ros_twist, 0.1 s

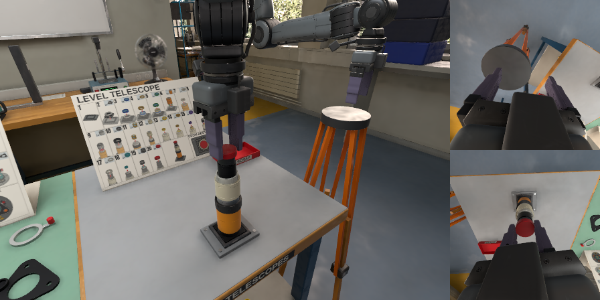R 398 -293 1074, 0 0 -100, -11 -99 0, 39. L 487 184 1078, 0 0 -100, 0 -100 0, 94. Base. Camera 654 -563 1272, -61 63 -48, 74 68 -4

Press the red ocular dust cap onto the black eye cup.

right_twist: {linear: {x: 0.001, y: 0.000, z: -0.022}, angular: {x: 0.00, y: 0.00, z: 0.00}}
right_gripper: {position: 0.029}
left_twist: {linear: {x: 0.000, y: 0.000, z: 0.000}, angular: {x: 0.00, y: 0.00, z: 0.00}}
left_gripper: {position: 0.094}
cmd_vel: {linear: {x: 0.000, y: 0.000}, angular: {z: 0.00}}
